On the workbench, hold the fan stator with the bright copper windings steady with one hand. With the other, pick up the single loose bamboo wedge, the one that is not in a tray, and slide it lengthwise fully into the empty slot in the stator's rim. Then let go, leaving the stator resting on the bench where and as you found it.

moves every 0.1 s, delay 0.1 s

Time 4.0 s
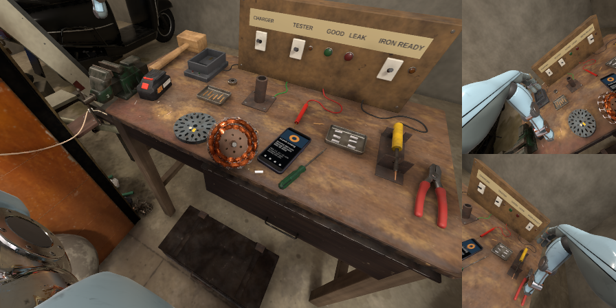C550 R578534305500600500550500587108t516523626i525655627m507655627r489656622l472656603e614512225 L460523353500600500450500413108t516477626i525345627m506345627r489344622l472344603e397535301

hold
R500496499e500502503 L499496499
R499487498e500501507 L499488498e500490500
R499480498e497499509 L499480498501500500500e501482500
R500477499501500500500e496496508 L499477499e499478497
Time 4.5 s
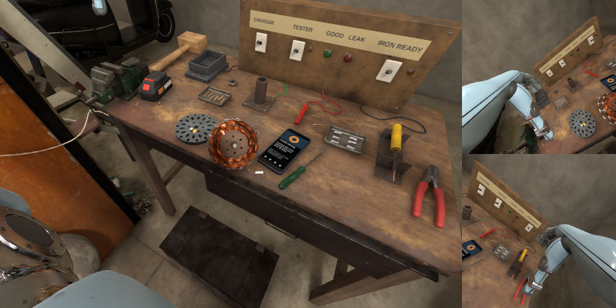C550 R578532306500600500550500587108t516523626i525655627m507655627r489656622l472656603e614515227 L460522353500600500450500413108t516477626i525345627m506345627r489344622l472344603e398535302

R500480500e496496507 L500479500e498477497
R500487501e496498506 L501486501e499483497
R501496502499500500500e497504507 L502495501499500500500e499492500
Re499506505
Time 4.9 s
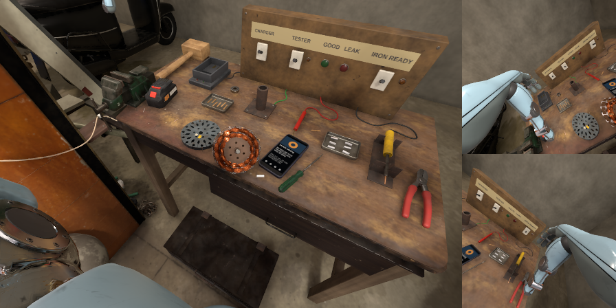C550 R580533310500600501550499587108t516523626i525655627m507655627r489656622l472656603e615523234 L462523357500600500450500413108t516477626i525345627m506345627r489344622l472344603e399535305

L501501501
hold
hold
hold
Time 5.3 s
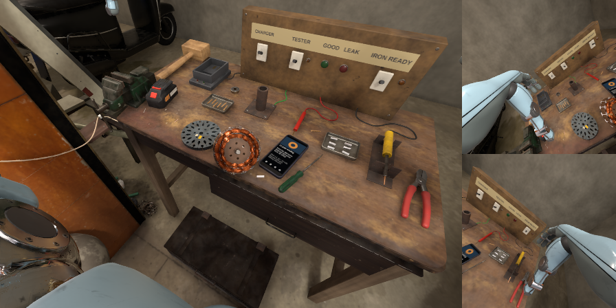C550 R581534310500600500550500587108t516523626i525655627m507655627r489656622l472656603e615524235 L463523357500600500450500413108t516477626i525345627m506345627r489344622l472344603e399534305

Rr500499500
Rr499485504l500493505
Rr499436494l503458517
Ri501500500r501415465l508420500
Rr503432448l508417461
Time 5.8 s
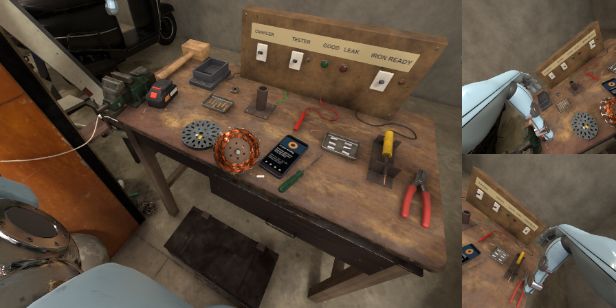C550 R581534310500600500550500587108t516523626i525655627m507655627r487611624l474628617e615524235 L463523357500600500450500413108t516477626i525345627m506345627r489344622l472344603e399534305

Rr502471462l503450447
Rr501494485l502487461
Rr501499497l501499489
Rr500499497l501500497
